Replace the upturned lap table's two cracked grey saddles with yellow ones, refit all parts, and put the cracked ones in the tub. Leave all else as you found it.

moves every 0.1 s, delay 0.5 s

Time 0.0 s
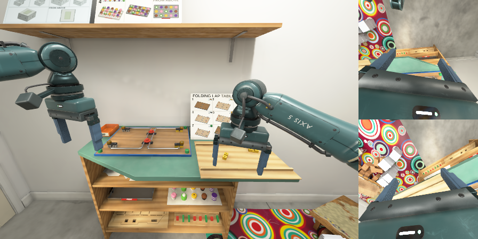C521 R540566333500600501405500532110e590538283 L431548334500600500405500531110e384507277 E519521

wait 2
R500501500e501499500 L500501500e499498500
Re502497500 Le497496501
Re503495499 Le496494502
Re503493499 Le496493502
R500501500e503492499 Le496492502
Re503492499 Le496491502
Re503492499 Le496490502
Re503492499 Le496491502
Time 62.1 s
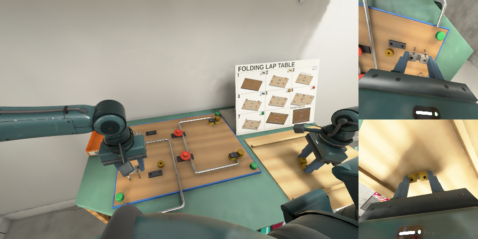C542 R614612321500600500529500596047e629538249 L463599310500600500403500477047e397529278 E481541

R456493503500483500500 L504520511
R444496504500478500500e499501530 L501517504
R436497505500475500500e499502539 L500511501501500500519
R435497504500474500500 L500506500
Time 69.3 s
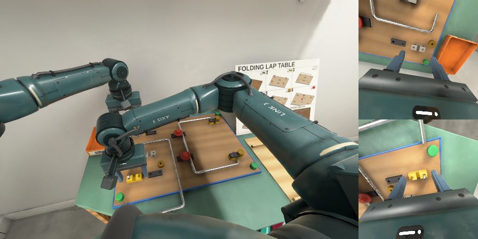C542 R461604306500600500403500477066e532541330 L450595354500600500403500477066e414533289 E481541

R560501512500532500500 L500500500
R563501512500533499500
R563501512500533499500e568497485
R564501512500534499500e569497477 L500500500
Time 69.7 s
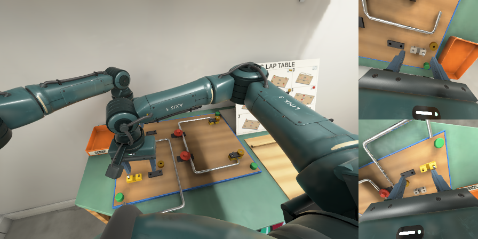C542 R474598308500600500400500500066e545537332 L450600354500600500403500477066e414536289 E481541

R564501511500534499500e566498469
R564501511500533499500
R564500511500533499500
R564501511500534499500
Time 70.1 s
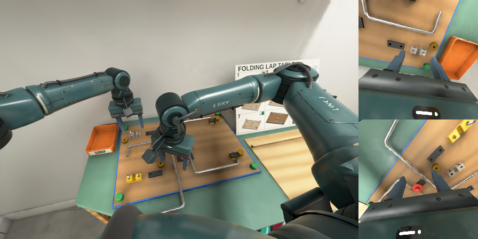C542 R501599314499600500412500548066e575537328 L450600354500600500403500477066e414536289 E481541

R565501511500534499500
R565501511500534499500
R564501510500534499500
R564501510500534499500
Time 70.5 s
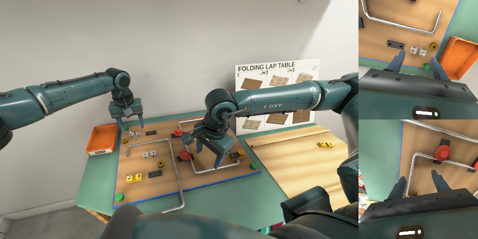C542 R529599319499600500447500585066e604537312 L450600354500600500403500477066e414536289 E481541

R564500510500533499500
R565500510500533499500e512504456 Le499500500
R564501510500533499500e507505464
R563501510500533500500e504503472
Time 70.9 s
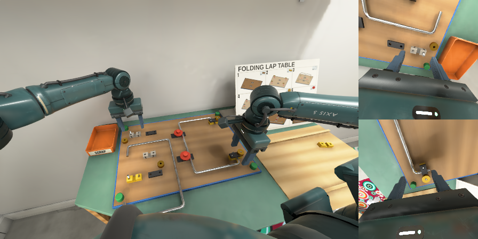C542 R558599324500600500497500600066e623538286 L450600354500600500403500477066e414536289 E481541

R564500509500533499500e502501479
R564500509500533499500e501501486
R563501510500533499500e501500491
R563501510500533499500e500500497
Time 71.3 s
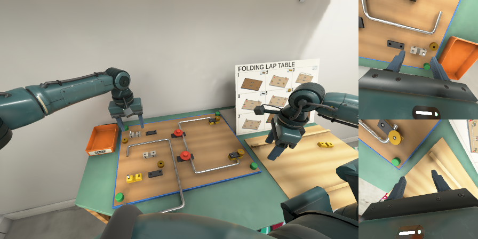C542 R586599329500600500547500588066e628539266 L450600354500600500403500477066e414535289 E481541

R563500510500533499500e500500504
R558500510501531499500e499500509
R549500509501526499500e499501511
R539500507500520499500
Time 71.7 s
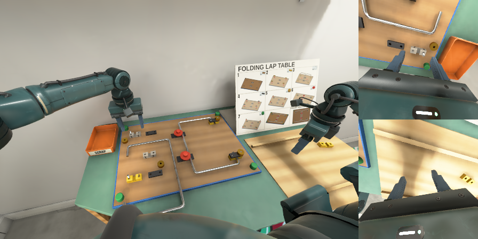C542 R615599332499600499584501554066e629539259 L450600354500600500403500477066e414535289 E481541

R527501505500514499500
R516500504500508499500
R507500503500503499500
hold
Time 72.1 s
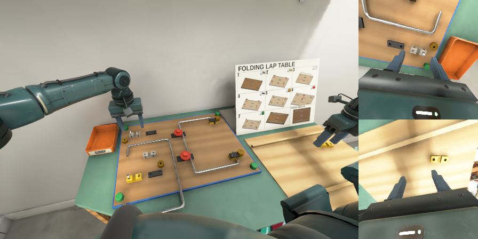C542 R640600336499600500599501510066e629540261 L450600354500600500403500477066e414535289 E481541

R500500501500500499500
hold
hold
hold
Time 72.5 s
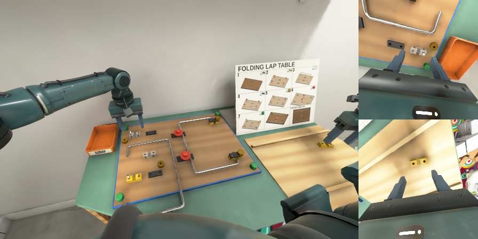C542 R649600337499600500600501495066e628539265 L450600354500600500403500477066e414536289 E481541

R501500505
R503499511500501500500
R504499513
R504499511500501500500
R502499507
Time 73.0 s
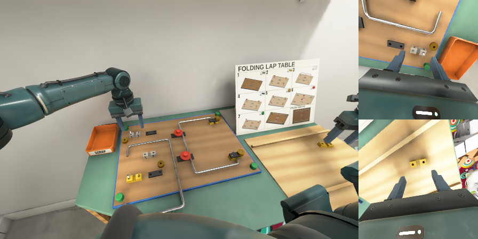C542 R649600337500600500600500495066e628539265 L450600354500600500403500477066e414535289 E481541

hold
hold
hold
hold
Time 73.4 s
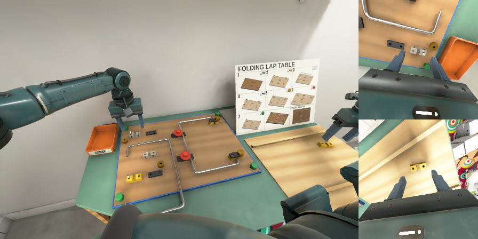C542 R650599342500600500600500494066e627539271 L450600354500600500403500477066e414535289 E481541

hold
R500506499 L500505500
R500512499 L500510500
R500521499 L500518500
R500527500 L500522501
R500522500 L500519501
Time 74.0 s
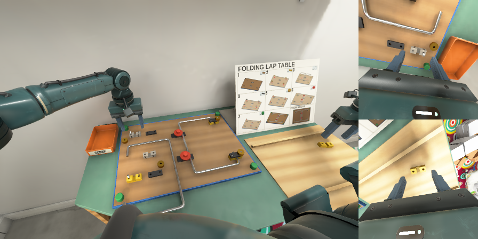C542 R650599343500600500600500494066e627539271 L450600354500600500403500477066e414536289 E481541

R501514500501500500475 L500513500500500500475
R500507500 L500507500
R500503500
hold
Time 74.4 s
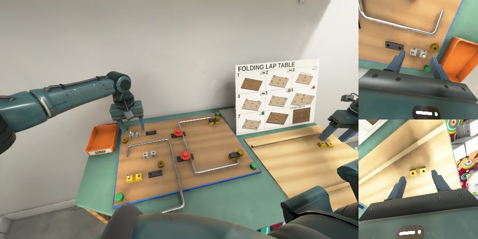C542 R651606343500600499600500494066e627539272 L450606354500600500403500477066e415540289 E481541

hold
hold
R500494500 L500495500
R498487500500499500500 L500488500e498490499
